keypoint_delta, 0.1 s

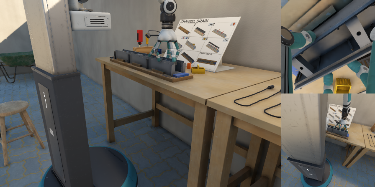R 134 160 1000, -1 100 -1, 85 2 53, 70, tips 0 -44 147, 103 -33 137, 26 34 146, -25 35 146, -104 -34 137. Base. Camera 1100, 0 34 94, 100 1 0

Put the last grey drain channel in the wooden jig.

R500500500496499498504500502t500499500i501500500m500501500r500501500l499500500
